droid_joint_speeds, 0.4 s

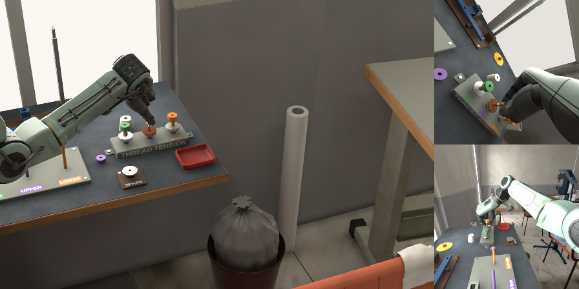R joints 41 12 95 30 -75 -81, 575 -304 869, 23 -36 -91, 85 53 1, 0, tips 19 41 148, 22 68 150, 8 53 80, -13 50 71. Torso joints 692. Camera -969 -651 1916, 81 9 -58, 12 -99 1

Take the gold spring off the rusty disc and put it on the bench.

[0.28, -0.13, 0.32, 0.12, -0.30, -0.13, 1.00, 0.000, 0.000, 0.000, 0.000, 0.000, 0.000, 0.000, 0.000, 0.000, 0.000, 0.000, 0.000, 0.000]
